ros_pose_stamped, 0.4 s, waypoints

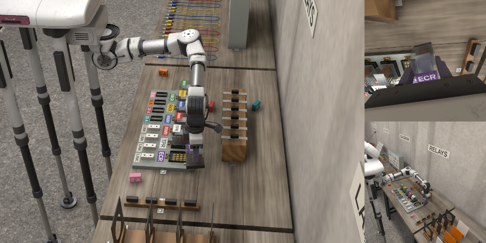R 640 -366 110, 0 0 -100, 16 -99 0, 50. Base. Camera 730 -1653 1312, -8 77 -63, 100 10 -1
pose: {position: {x: 0.6402, y: -0.3657, z: 0.1096}, orientation: {x: 0.997, y: 0.081, z: -0.002, w: 0.001}}
gripper: {position: 0.0497}
base: {forward: 0.0000, left: 0.0000, turn_left: 0.000}

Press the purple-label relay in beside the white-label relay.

pose: {position: {x: 0.5786, y: -0.3050, z: 0.1163}, orientation: {x: 1.000, y: 0.010, z: -0.003, w: 0.001}}
gripper: {position: 0.0397}
